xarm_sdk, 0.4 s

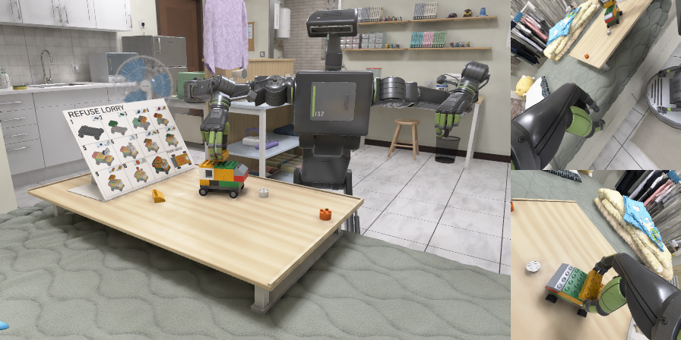R 417 -359 244, 0 2 -100, 100 -8 0, 58, tips 15 10 124, 24 83 125, 6 83 125, -10 42 56, -22 42 51. L 235 358 287, -1 1 -100, -65 76 1, 8, tips 15 -31 125, 15 -63 125, 6 -44 75, -10 -40 66, -22 -39 59. Base. Camera 1512 -102 529, -95 -13 -29, -13 99 0
right.set_servo_cartesian([416.7, -358.8, 244.0, 180.0, -1.2, 85.3])
right.set_gripper_position(509)
right.move_thumb(15.0, 10.2, 124.5)
right.move_index(23.6, 82.6, 125.4)
right.move_middle(6.1, 82.9, 124.8)
right.move_ring(-10.5, 42.2, 56.5)
right.move_little(-21.9, 41.6, 51.2)
left.set_servo_cartesian([235.2, 358.0, 286.9, 179.4, -0.3, -139.4])
left.set_gripper_position(70)
left.move_thumb(15.1, -30.5, 124.8)
left.move_index(15.2, -63.3, 125.5)
left.move_middle(6.4, -43.6, 74.5)
left.move_ring(-9.9, -40.2, 66.0)
left.move_little(-21.7, -39.4, 59.1)
base.move(0.0, 0.0, 0.0)

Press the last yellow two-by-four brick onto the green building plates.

right.set_servo_cartesian([418.6, -357.9, 241.5, 180.0, -1.2, 85.5])
right.set_gripper_position(378)
right.move_thumb(17.8, 42.6, 118.3)
right.move_index(22.5, 64.9, 122.4)
right.move_middle(5.5, 67.3, 121.1)
right.move_ring(-10.7, 42.4, 56.3)
right.move_little(-21.2, 40.7, 51.9)
left.set_servo_cartesian([235.1, 358.0, 286.9, 179.4, -0.3, -139.4])
left.set_gripper_position(69)
left.move_thumb(14.8, -30.2, 124.7)
left.move_index(15.6, -62.6, 125.3)
left.move_middle(6.4, -43.6, 74.6)
left.move_ring(-9.9, -40.2, 66.1)
left.move_little(-21.2, -39.2, 58.3)
